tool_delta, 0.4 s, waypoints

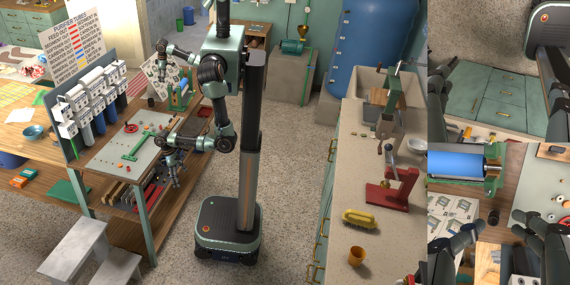R -345 1043 2001, -9 99 7, -13 6 -99, 35, tips 0 -27 145, 12 25 147, -12 25 147. L -180 1218 1249, 33 92 -22, 22 15 96, 126, tips 0 75 145, 12 -74 147, -12 -74 147. Base. Camera 1293, -1 62 78, 100 1 0

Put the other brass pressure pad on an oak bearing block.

R504495500500500500501i500500500m500500500 L497504499500500500500 B494551549
